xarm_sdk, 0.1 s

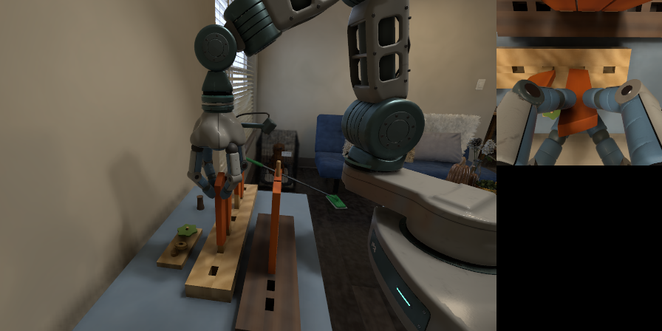R 475 -77 189, 0 0 -100, 74 68 0, 18, tips 0 -18 156, 19 0 156, 0 19 157, -19 0 156. Base. Camera 374 371 405, 9 -94 -34, -100 -10 1
arm.set_servo_cartesian([474.7, -76.8, 188.7, 179.8, 0.0, 132.7])
arm.set_gripper_position(93)
arm.move_thumb(0.0, -18.0, 156.1)
arm.move_index(18.6, 0.0, 156.1)
arm.move_middle(0.0, 18.6, 156.6)
arm.move_ring(-19.1, 0.0, 156.3)
base.move(0.0, 0.0, 0.0)

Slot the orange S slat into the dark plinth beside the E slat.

arm.set_servo_cartesian([474.7, -76.9, 210.6, 180.2, 0.2, 131.7])
arm.set_gripper_position(14)
arm.move_thumb(0.0, 4.7, 143.1)
arm.move_index(-13.9, 0.0, 134.1)
arm.move_middle(0.0, -15.3, 133.3)
arm.move_ring(14.6, 0.0, 133.1)
base.move(0.2, 0.0, 0.0)
